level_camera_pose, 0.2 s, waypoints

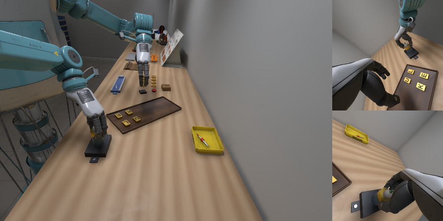R -190 348 400, 0 100 0, 72 0 -70, 33, tips 13 22 124, 21 71 126, 3 69 125. L -77 253 623, 0 100 0, -25 0 97, 59, tips 15 -10 124, 21 -84 126, 4 -84 125. Base. Camera 423, 5 53 84, 100 -9 0
R453587350500600500572500430033t500500500i500500500m500500500 L481563406500600500475500597059t500500500i500500500m500500500 B500500500

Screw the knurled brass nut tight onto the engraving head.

R453587350500600500572500430036t501498500m500501500 L481563406500600500475500597060
